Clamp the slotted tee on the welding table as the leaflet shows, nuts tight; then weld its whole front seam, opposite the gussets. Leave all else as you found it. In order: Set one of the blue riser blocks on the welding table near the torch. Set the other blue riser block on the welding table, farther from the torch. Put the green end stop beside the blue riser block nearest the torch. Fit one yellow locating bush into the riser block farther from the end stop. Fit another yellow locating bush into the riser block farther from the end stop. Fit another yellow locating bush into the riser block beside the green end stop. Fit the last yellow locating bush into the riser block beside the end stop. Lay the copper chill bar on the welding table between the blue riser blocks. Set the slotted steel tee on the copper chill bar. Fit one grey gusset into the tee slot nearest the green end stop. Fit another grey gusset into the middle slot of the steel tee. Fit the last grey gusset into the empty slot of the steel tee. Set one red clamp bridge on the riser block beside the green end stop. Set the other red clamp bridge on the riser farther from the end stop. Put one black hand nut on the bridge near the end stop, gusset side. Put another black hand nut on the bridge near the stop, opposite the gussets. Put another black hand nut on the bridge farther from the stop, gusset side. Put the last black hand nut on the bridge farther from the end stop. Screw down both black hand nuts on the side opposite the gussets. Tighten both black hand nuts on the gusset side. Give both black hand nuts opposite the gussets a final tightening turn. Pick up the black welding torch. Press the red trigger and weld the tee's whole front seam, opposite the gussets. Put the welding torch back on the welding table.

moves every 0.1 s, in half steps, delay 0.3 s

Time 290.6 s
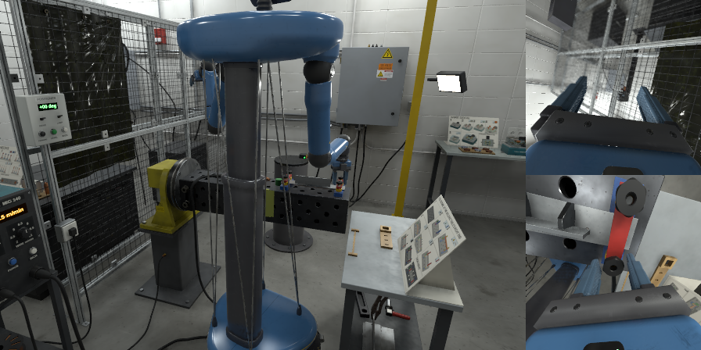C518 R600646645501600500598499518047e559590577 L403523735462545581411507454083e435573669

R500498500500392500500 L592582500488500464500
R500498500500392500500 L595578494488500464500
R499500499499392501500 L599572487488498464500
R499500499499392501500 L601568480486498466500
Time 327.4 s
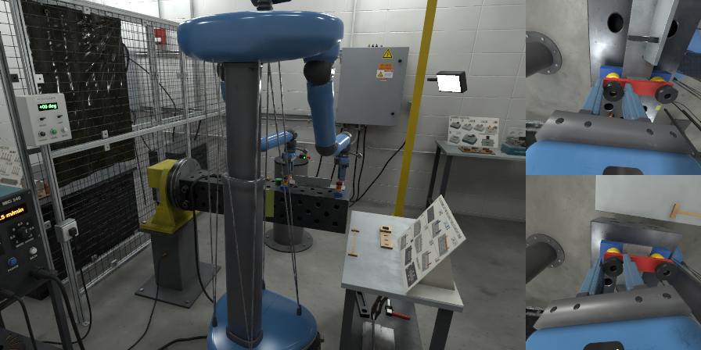C518 R608646667500600500500500400035e569582598 L536646690500600500460500408035e477588637

R499498499500546500500 L500500500500546500500
R499500499500588500500 L500500500500586500500
R499500499500606500500 L500500500500604500500
R499500499500610500500 L500500500500610500500
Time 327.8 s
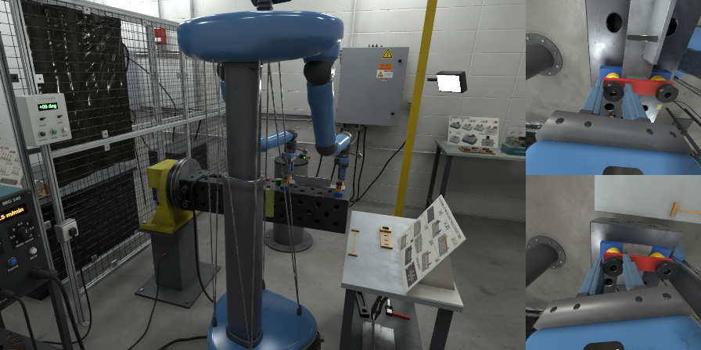C518 R608646667500600500493500400035e569582598 L536646690500600500454500411035e477588637

R500500500500610500500 L500500500500610500500
R500500500500610500500 L501500501500608500500
R500500500500610500500 L501500501500608500500
R500500500500610500500 L501500501500608500500
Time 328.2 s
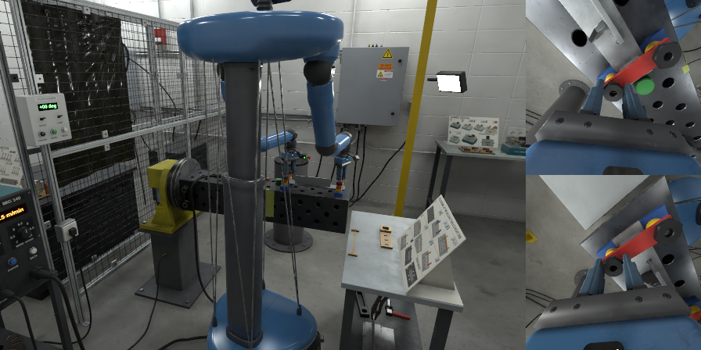C518 R608646667500600500424500435035e569582598 L536646690500600500405500470035e477588637

R500500500500610500500 L501500501500608500500
R500500500500610500500 L501500501500608500500
R500500500500610500500 L501500501500608500500
R501500501500610500500 L503500500500608500500
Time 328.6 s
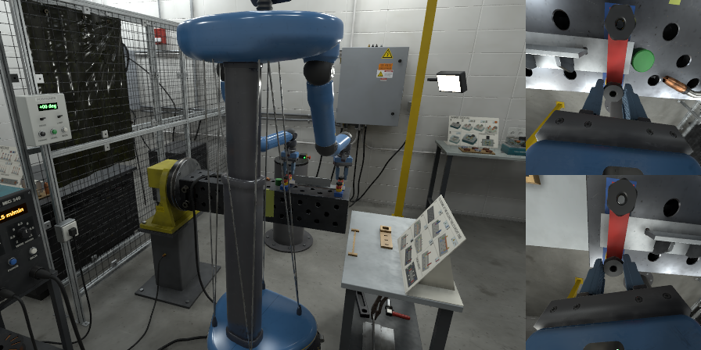C518 R608646667500600500401500513035e569582598 L536646690500600500413500550035e477588637

R501500501500610500500 L503500500500608500500
R503500500500610500500 L503500500500610500500
R503500500500610500500 L503500500500610500500
R503500500500610500500 L503500500500608500500
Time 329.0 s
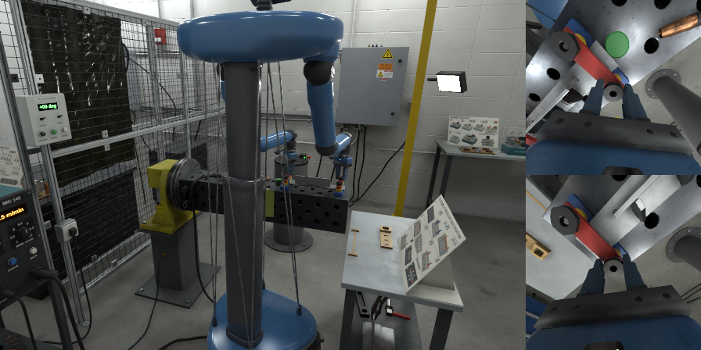C518 R607646667499600500443500582035e569582597 L536646690500600500477500597035e477588637

R501500499500610500500 L503500500500608500500
R501500499500610500500 L501500499500608500500
R501500499500610500500 L501500499500608500500
R501500499500608500500 L501500499500608500500
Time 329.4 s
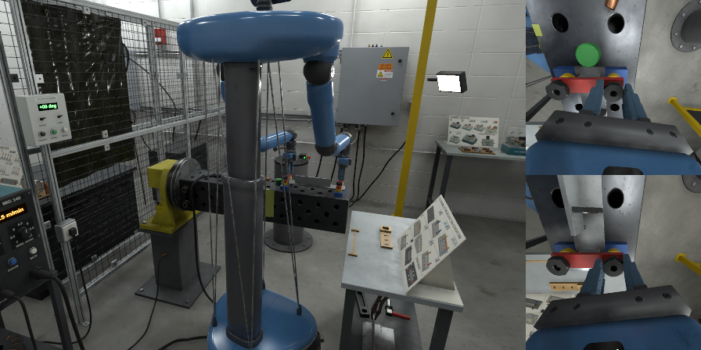C518 R607646667499600501523500597035e569582597 L536646691500600500556500583035e477588637

R501500499500610500500 L501500499500608500500
R501500499500610500500 L501500499500608500500
R501500499500610500500 L501500499500608500500
R500500497500602500512 L501500499500600500512
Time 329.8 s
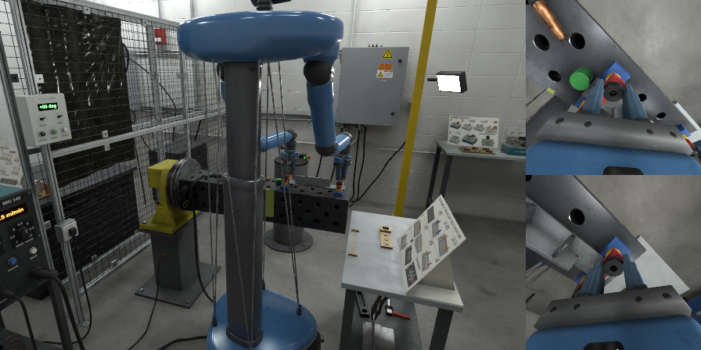C518 R608646667500600501588500548035e569582597 L536646691500600500599500515035e477588637

R500500497500564500500 L501500499500562500500
L500500497500522500500
R501498499
R500498500500500500500
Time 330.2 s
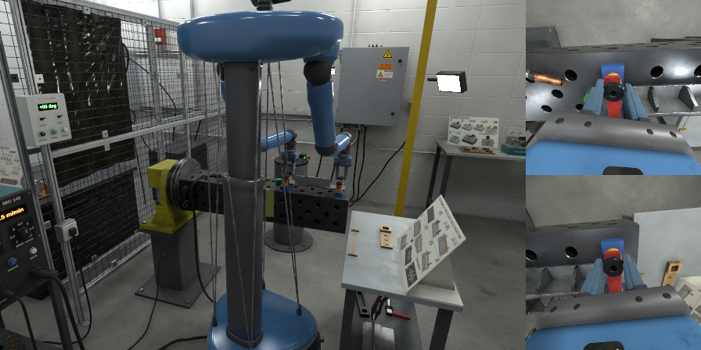C518 R608646667500600501598500479035e569582597 L536646691500600500586500448035e477588637

hold
R500500500500492500500 L500500500500492500500
R500500500500454500500 L499500501500454500500
R500500500500412500500 L499498501500414500500
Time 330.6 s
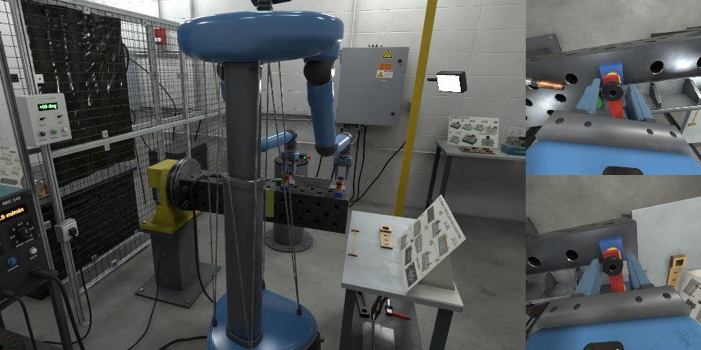C518 R608646667500600501595500470047e569582597 L537647690500600500580500440047e477588637

R500498500500394500500 L500498500500396500500
R500498500500390500500 L501500499500392500500
R500500500500390500500 L500500500500392500500
R499500499500390500500 L500498500500392500500
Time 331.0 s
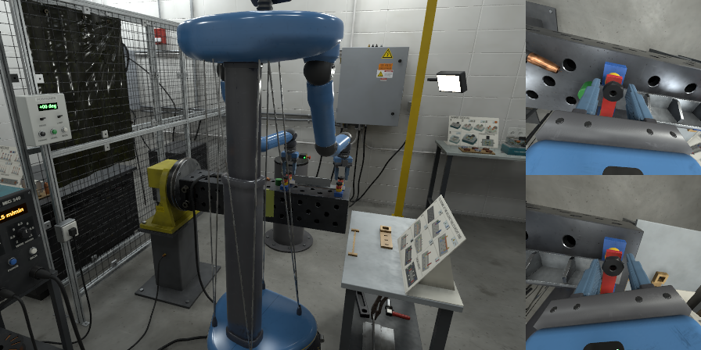C518 R608646667500600501599500514047e569582597 L536646691500600500598500480047e477588637

R500498500500390500500 L500498500500392500500
R500500500500392500500 L499500499500392500500
R500500500500390500500 L499500499500392500500
R499500499500390500500 L500500500500392500500
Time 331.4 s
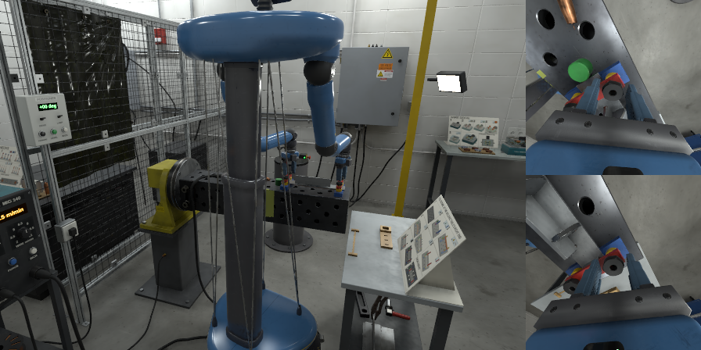C518 R608646667500600501556500583047e569582597 L537646691500600500581500558047e477588637

R500498500500390500500 L500500500499392501500
R500498500500390500500 L500500500499392501500
R500500500500390500500 L500500500500392500500
R499500499500390500500 L500498500500392500500
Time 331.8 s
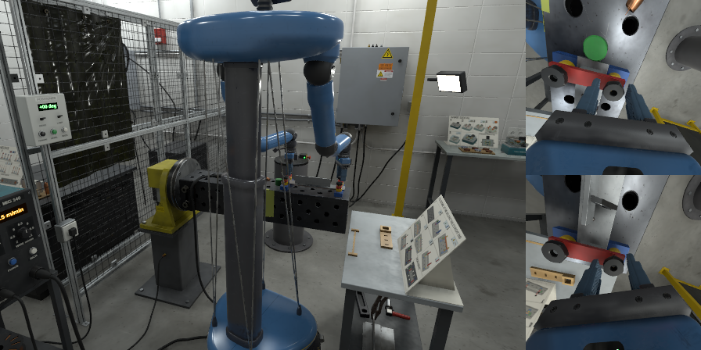C518 R608646667499600500476499597047e569582597 L536647690500600500512500599047e477588637

R500498500500390500500 L499498499500392500500
R500500500500392500500 L500500500500392500500
R500500500501392499500 L500500500500392500500
R499500499501390499500 L500500500500392500500
